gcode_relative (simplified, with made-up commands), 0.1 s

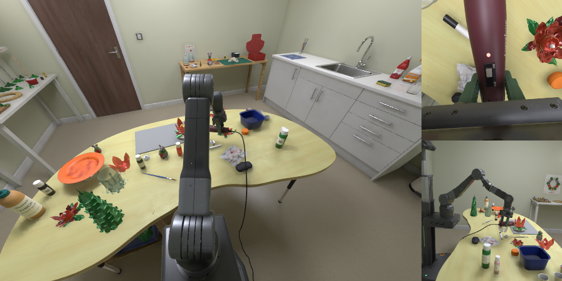R 662 -243 139, -10 -14 -98, 81 -59 0, 40. Base. Camera -85 -18 738, 73 -15 -66, -20 -98 0

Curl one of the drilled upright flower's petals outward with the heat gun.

G91 G1 X-0.7 Y-1.4 Z-0.8 A0.0 B0.0 C0.0 S29.9
